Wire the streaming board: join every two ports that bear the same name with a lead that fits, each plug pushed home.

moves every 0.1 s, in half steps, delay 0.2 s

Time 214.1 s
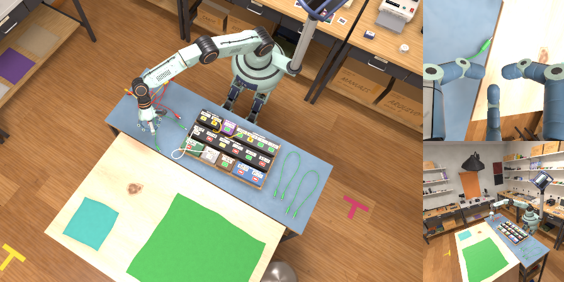C567 R432876418514585449434469431024t500480633i517510633m482510633e498808491

R501548489498500497500
R501522494
hold
R500498500
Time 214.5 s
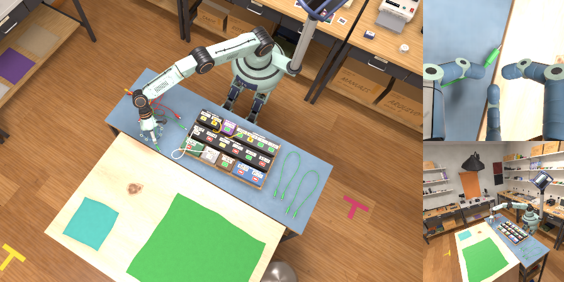C567 R432892413520582447433472431024t500480633i517510633m482510633e493823488

hold
R502506496
R503522485
R506536478
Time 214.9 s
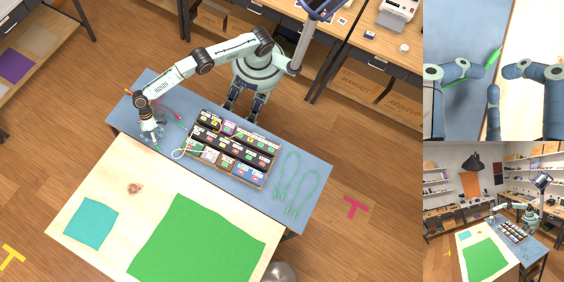C567 R432893413520582446433471431024t500480633i517510633m482510633e493823488

R507544479
R505540486
R503528495
R500516500
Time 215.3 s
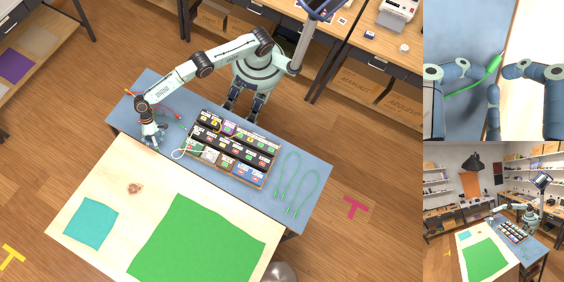C567 R433900409520582447433472431024t500480633i517510633m482510633e493829486

Rt500504501i496497500m504497500
hold
Rt500504501i496497500m504496500
Rt500504500i495498500m504496500
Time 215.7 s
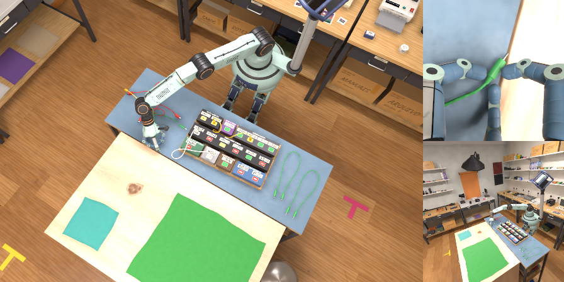C567 R434902409520582447433472431022t500482632i516510633m484511633e493831486

Rt500504500i495498500m504496500
Rt500504501i495498500m504496500
Rt500501501i499500500m504497500
Rt500503498i495497497m504497497
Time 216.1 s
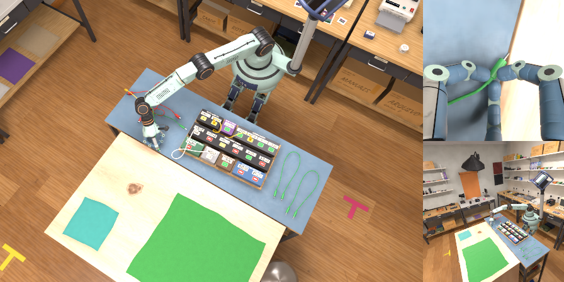C567 R434902409520582447433472431011t500486632i512507633m489508633e493831486

R498508497t500504497i493497496m505496496
R499500498
R500488497
R500476497t500505497i495497498m506496495
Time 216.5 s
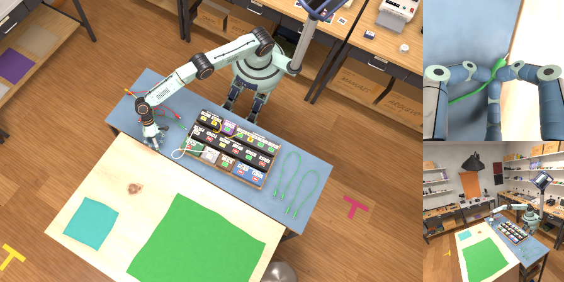C567 R434902409520582447433472431008t500487633i511506631m491506633e493831486

R500468500t500505497m506496495
R498464501t500505497i497498498m506495495
R498468501t500506497i496498498m507495495
R500482500t500506496i495498497m508494493
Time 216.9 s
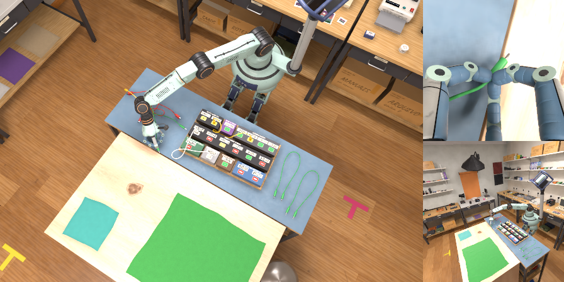C567 R434898408520582446433471431002t500489632i506503629m492506632e494828486

R500496500t500507496i495497497m509493493
Ri494497496m510493492
Rt500508495
R502504509i493496495m512492491
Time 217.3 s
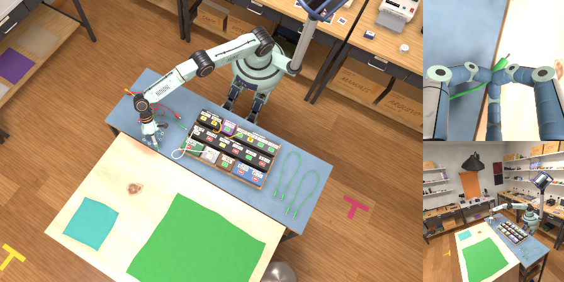C567 R434893409520582446433471431001t500490632i505503629m492506633e494826486

R507512528t500509494i492496494m512491490
R510520543t500510493i491495493m513491489
R513526549m514490488
R510528538t500511492i490494492
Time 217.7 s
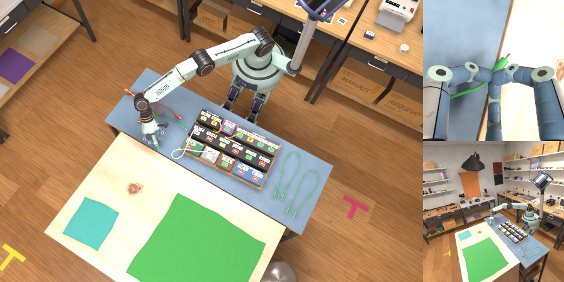C567 R434895411520582446433471431001t500490632i505503630m492506633e494823487

R505524519i489494492m515490487
R501518504t500510493i491495493m513491488
Rt500502496i499500497m504496493
Rt500492499i510506502m493502498
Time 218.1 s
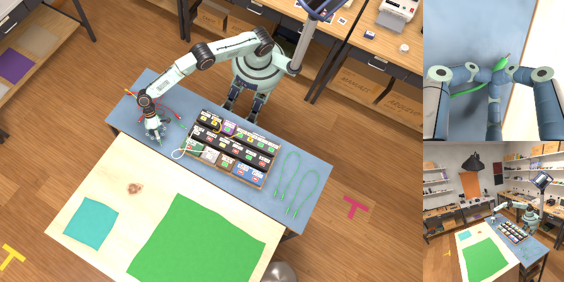C567 R436900419520582446433471432001t500490633i505503630m492506633e494817490

Rt500487501i515509503m488505499
Rt500486503i515509505m487506502
Rt500493501i508505502m492504502
Rt500499500m497502501
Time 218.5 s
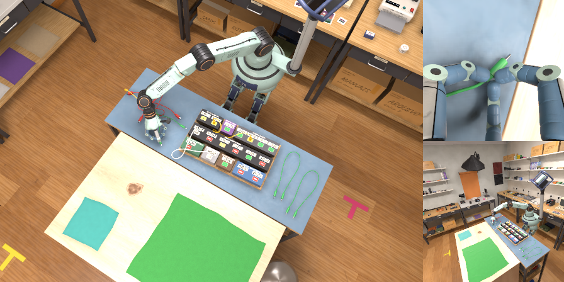C567 R436901419520582446433471431014t500483632i512507631m487507631e494817490

hold
R500490503
R496468511
R492446519
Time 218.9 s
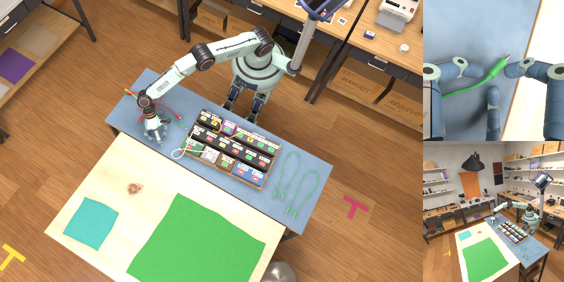C567 R436901419520582446433471431030t500477633i520512633m480512633e494817490

R490430523
R492436519
R496466511
hold
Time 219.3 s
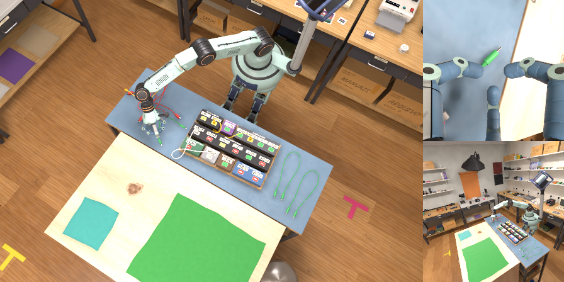C567 R435889423520582446433471432030t500477633i520512633m480512633e495811492

hold
R499508498500496500500t500503500i497498500m503498500
R500518497500490500500t500504498i496497498m504498498
R501530494499490498500t500502500i498498500m502499500
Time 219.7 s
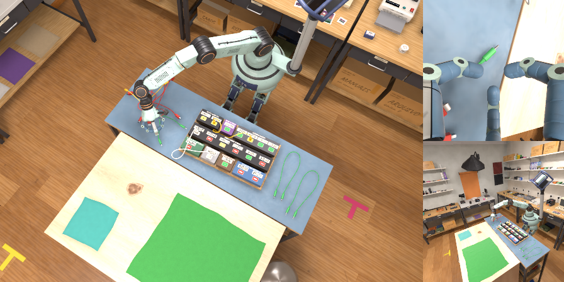C567 R434887424520582447433471431030t500477633i520512633m480512633e496809493

R501536492499492498500t500505497i494497496m506497496
R501524494t500499500i500500501m500500501
Rt500499501
hold
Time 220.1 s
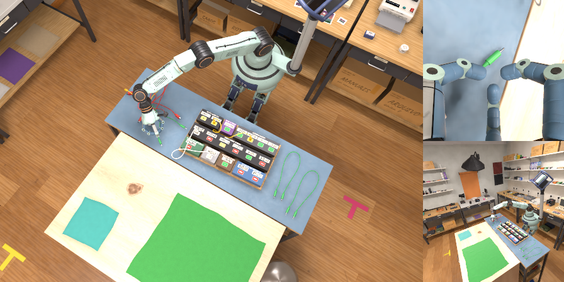C567 R434893422524582448438472427019t500482631i515509631m485509631e493816492

hold
R504516489500502500500
R511532479
R511542479501502502500
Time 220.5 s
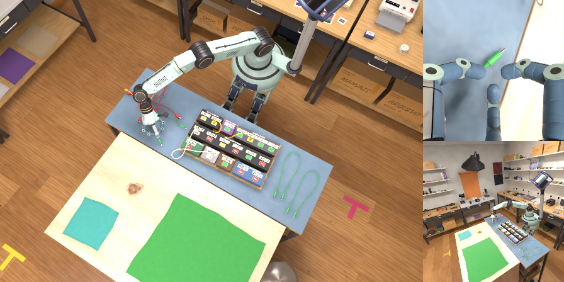C567 R435893422524582447438471427023t500480633i517510633m483510633e493816492

R506542485
R504534492
R500522497
R499518498t500505501i495498500m504497500
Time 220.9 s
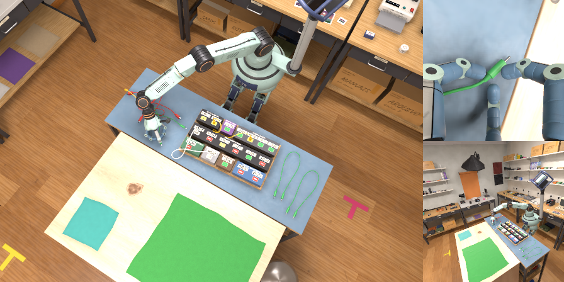C567 R436901418523582448437471428023t500480633i517510633m483510633e494820489

R499518498
Rt500504501i495497500
Rt500504500i495497499m503496500
Rt500504500m503496500
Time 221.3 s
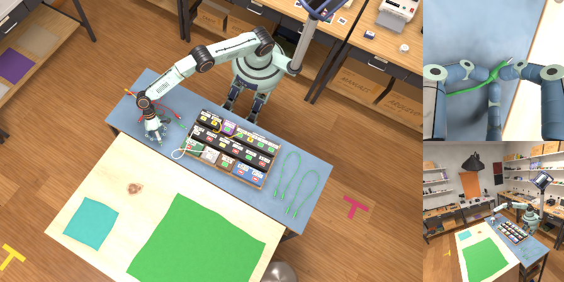C567 R437902419523583448437472428016t500485632i514508633m486510633e493821489

R499516496t500504501i499500500m503496501
Rt500499500m503497500
Rt500499500m500499499
R499514496t500503498i495497497m504496496
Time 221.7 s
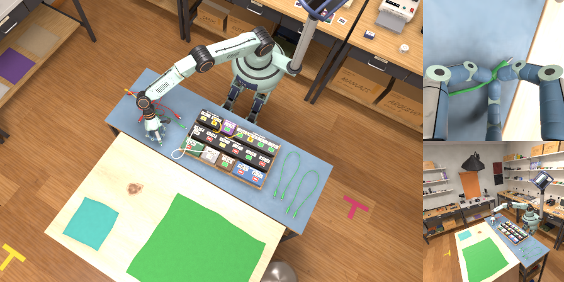C567 R437902418523582448437472428009t500488632i512507633m490507633e493821489

R500504497
R500494497m504497497
R500482497
R499470498i499499500
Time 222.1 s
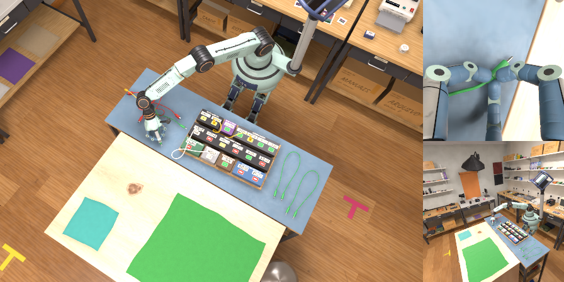C567 R436902418523582448437472428007t500489632i510506631m491506632e494821489

R500464500t500504498i497498499m505496497
R500464500i496498498m506496496
R500476500t500505497i495498497m507495495
Rt500506496i495497497m508494494
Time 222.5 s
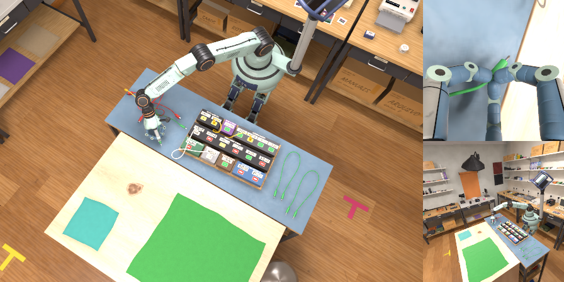C567 R437896418523582448437471428004t500489632i508504630m491506632e494818490

Rt500506496i496498498m508494494
R500500500t500507496i495497497m509493493
R498496504
R489480521500504500500t500508495i494497496m511492492
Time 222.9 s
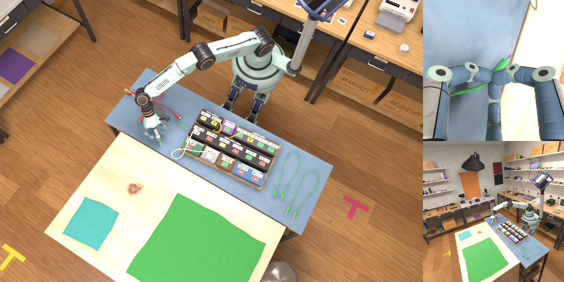C567 R436894418523582448437471428002t500490632i505503629m492506632e495816490

R478460540501508502500t500509494i493496495m511492490
R469442555502510503500m512491490
R465434566504512505500t500510493i492495494m513491489
R465428566506512508500
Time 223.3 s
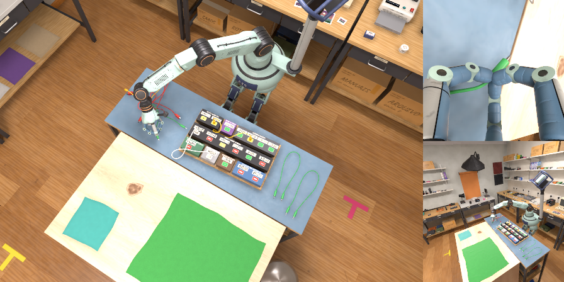C567 R433888424520583447434471430001t500491632i505503629m492506633e495812492

R465424563507512509500t500511493i491495493m514490488
R470420559507510509500t500511492i490494492m515489487
R475416553507510512500t500512491i489494491m516489486
R481410543508508514500t500513491i488493491m516488485
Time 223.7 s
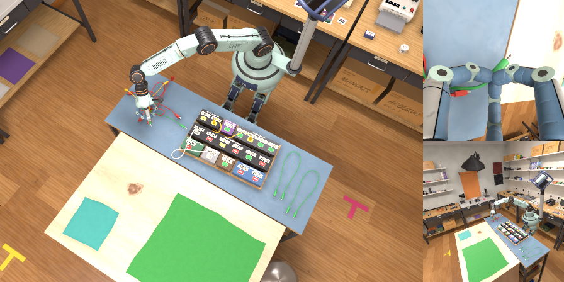C567 R425872438510585449430470435001t500491633i505503629m492507633e497801500

R487404535508506514500t500513490i488493490m517488484
R496400524507504515500t500514489i487492489m518487483
R503398513506504518500
R505396506506504518500t500515488i486491487m519487481
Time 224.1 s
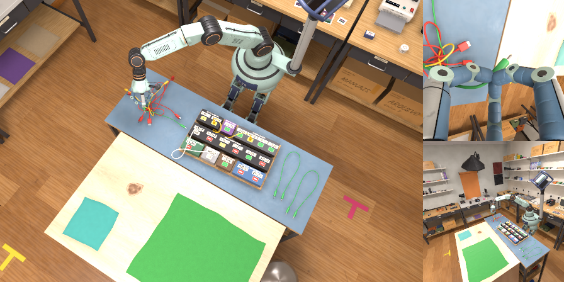C567 R422852447498588453430466438001t500491633i505503630m492507634e502789505

R508394504505504519500
R508398504505502519500t500516487i485491486m520486480
R508396504505502519500i484491485m521486479
R507396502503504520500
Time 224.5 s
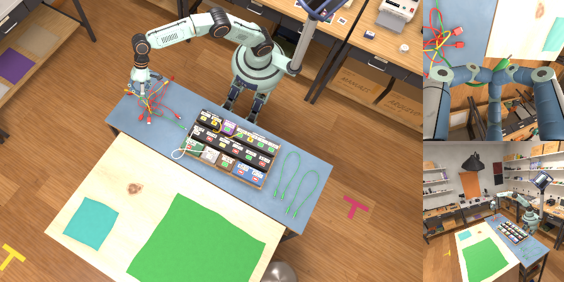C567 R423830449485589457433458438001t500491633i505503630m492507634e511779507

R508394501502504522500t500517486i483490484m522485477
R508394501502504522500t500518485i483490483
R508396501502504522500i482489483m523484476
R507398499502506522500i482489482m524484475
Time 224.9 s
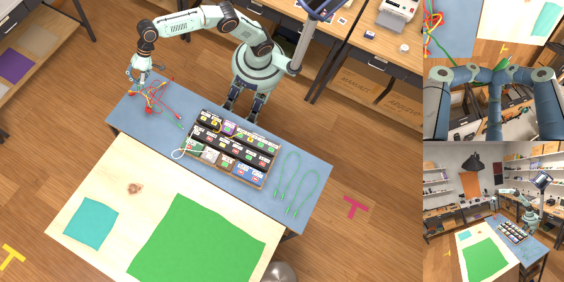C567 R424810449472587459438451439000t500491633i505503630m492507634e520772508

R509398498500506523500t500519484i481489481m524484474
R509398498500508523500t500520483i480489480m525484473
R509400498501508524500t500521482i480488479m525483471
R506422495502508522500i480488478m526483471
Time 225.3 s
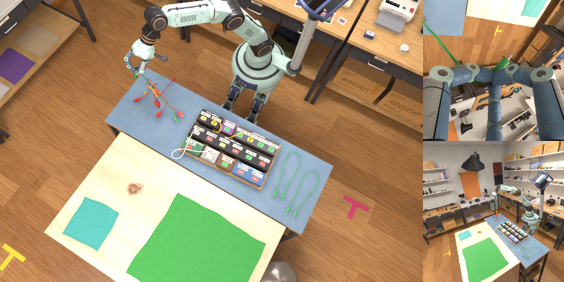C567 R425787450456581461445442441000t500491633i505503630m492507634e525768509

R501448492502508516500t500521481i479487477m526483469
R499474493t500522481m527482469
Rt500522480i478487476m527482468
Ri478487475m527482467
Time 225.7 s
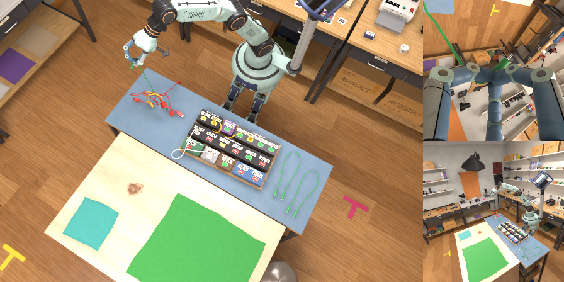C567 R426769449442574465450434443000t500491633i504503630m492507634e527767507

Rt500523479i477486474m528481466
Rt500523478i477486473m528481465
hold
hold
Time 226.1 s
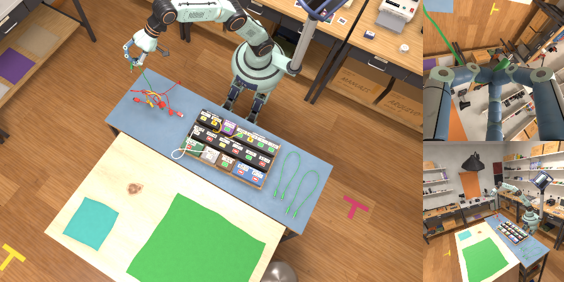C567 R426769449442574465450434443000t500491634i504503630m493507634e527768507

hold
hold
Rm528481465
R500498500
